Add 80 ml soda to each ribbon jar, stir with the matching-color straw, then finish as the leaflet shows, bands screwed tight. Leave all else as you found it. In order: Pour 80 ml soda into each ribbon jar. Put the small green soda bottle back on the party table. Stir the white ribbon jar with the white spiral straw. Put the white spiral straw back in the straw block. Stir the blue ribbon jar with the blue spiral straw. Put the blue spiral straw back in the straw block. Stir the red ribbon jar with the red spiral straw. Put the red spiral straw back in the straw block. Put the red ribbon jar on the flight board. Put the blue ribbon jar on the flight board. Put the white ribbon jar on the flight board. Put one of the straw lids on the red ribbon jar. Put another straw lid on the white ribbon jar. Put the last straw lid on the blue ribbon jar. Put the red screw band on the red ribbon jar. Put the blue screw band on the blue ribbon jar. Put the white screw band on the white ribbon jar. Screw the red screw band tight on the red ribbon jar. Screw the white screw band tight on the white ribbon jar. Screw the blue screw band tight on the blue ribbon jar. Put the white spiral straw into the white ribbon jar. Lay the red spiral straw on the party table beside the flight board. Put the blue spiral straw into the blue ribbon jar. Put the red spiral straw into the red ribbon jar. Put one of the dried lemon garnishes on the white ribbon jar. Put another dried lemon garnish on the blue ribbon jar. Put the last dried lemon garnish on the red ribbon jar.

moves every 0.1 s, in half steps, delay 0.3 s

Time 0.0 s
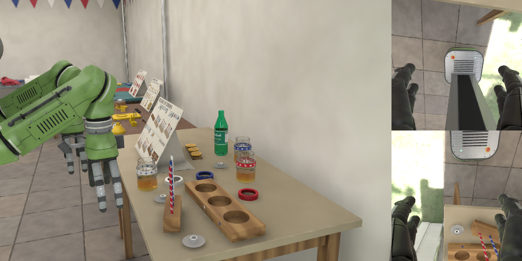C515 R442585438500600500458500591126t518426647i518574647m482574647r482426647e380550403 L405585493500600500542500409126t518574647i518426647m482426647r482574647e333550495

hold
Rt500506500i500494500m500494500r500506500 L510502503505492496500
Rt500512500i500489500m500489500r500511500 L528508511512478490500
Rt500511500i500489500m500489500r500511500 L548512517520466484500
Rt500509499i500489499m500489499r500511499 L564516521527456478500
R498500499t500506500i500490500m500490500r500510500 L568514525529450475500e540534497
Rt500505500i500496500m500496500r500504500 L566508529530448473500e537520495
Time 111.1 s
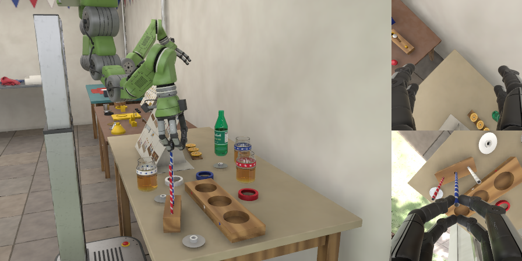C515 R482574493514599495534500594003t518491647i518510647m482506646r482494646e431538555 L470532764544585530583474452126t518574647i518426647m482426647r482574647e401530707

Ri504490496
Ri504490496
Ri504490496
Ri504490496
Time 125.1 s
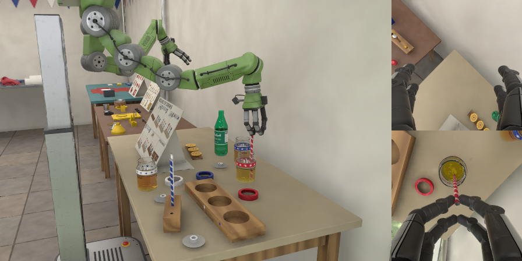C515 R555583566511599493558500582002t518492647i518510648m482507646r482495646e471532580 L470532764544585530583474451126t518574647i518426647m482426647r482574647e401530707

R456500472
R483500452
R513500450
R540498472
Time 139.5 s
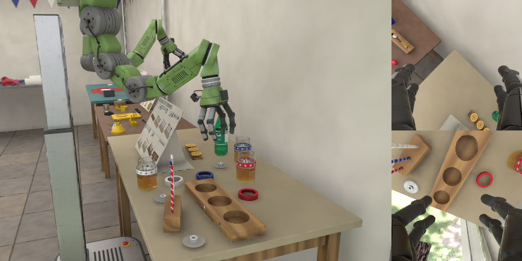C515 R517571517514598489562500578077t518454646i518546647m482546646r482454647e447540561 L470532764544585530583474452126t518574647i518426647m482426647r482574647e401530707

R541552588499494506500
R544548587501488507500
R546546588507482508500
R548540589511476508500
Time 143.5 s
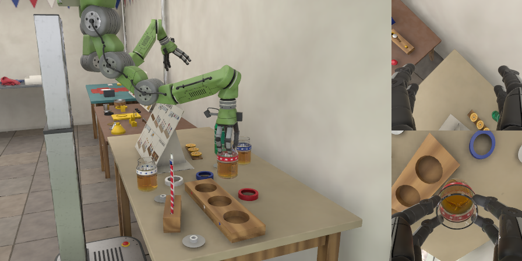C515 R523593548501600500541500591048t519468646i518532646m482532646r482469646e453544573 L470532764544585530583474451126t518574647i518426647m482426647r482574647e400530707

R453514461499512502500
R478524482
R494516494500502500500
hold
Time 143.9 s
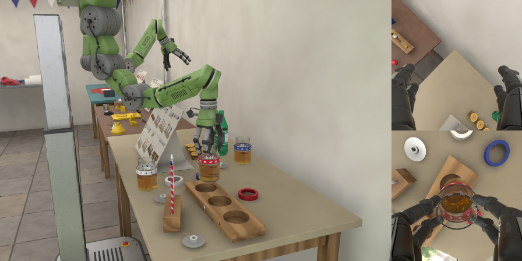C515 R507592537501600500556500583048t519468646i518532646m482532646r482469646e441549572 L470532765544585530583474452126t518574647i518426647m482426647r482574647e401530707

hold
hold
hold
hold
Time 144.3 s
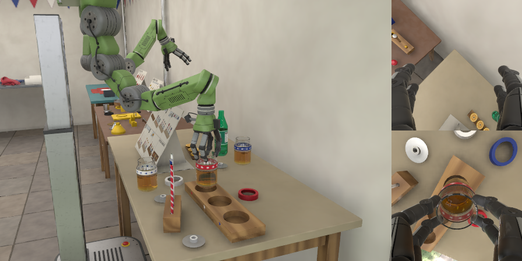C515 R506596535500600500558500582048t519468646i518532646m482532646r482469646e439550571 L470532764544585530583474451126t518574647i518426647m482426647r482574647e401530707

R496502500
R495510502
R495514502
R496516503
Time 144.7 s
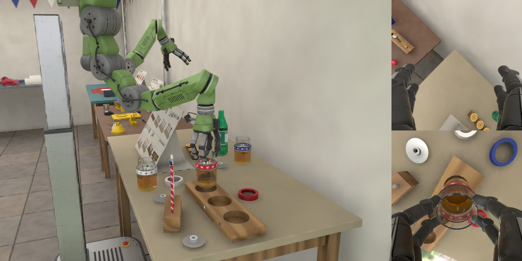C515 R505596535500600500557500582048t519468646i518532646m482532646r482469646e439550572 L470532764544585530583474451126t518574647i518426647m482426647r482574647e401530707

R497516501
R496514503
R496512500
R497512501
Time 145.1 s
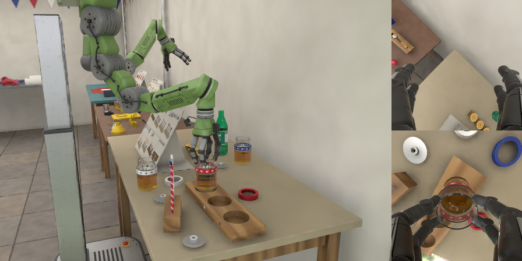C515 R505600536500600500557500582048t519468646i518532646m482532646r482469646e438551572 L470532764544585530583474451126t518574647i518426647m482426647r482574647e401530707

R497508501
R497502501500500500500
hold
hold
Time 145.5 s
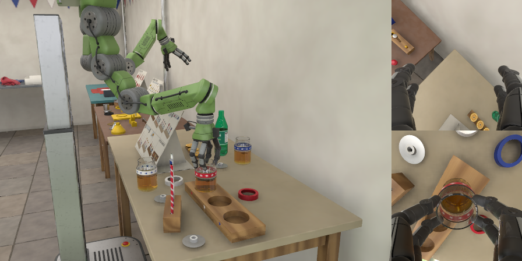C515 R505604536500600500558500582048t519468646i518532646m482532646r482469646e438552572 L470532764544585530583474451126t518574647i518426647m482426647r482574647e401530707

hold
R497502501t500513497i501481495m501481495r501519495
Rt500499500i500499500m500499500r500501500
Ri500501500m500501500r500499500
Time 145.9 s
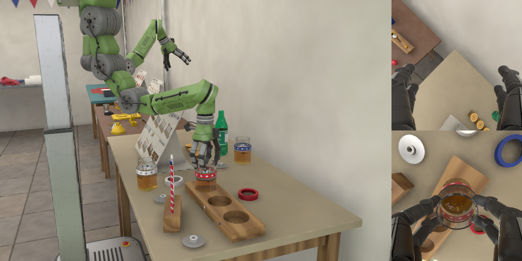C515 R505604536500600500558500582048t519468646i518532646m482532646r482469646e438553572 L470532765544585530583474452126t518574647i518426647m482426647r482574647e401530707

Rt500499500i500501500m500501500r500499500
Rt500499500i500501500m500501500r500499500
Rt500498500i500502500m500502500r500498500
Rt499491500i500509500m500508500r500490500
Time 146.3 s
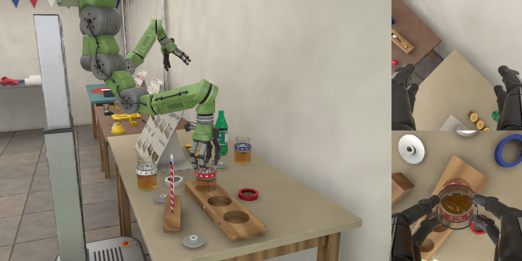C515 R505604536500600500557500582052t519466646i518534646m482535646r482467646e438553572 L470532765544585530583474452126t518574647i518426647m482426647r482574647e401530707

Rt499486500i500513500m500514500r500485500
Rt499490500i500510500m500510500r500488500
Ri500505500m500505500r500495500
hold
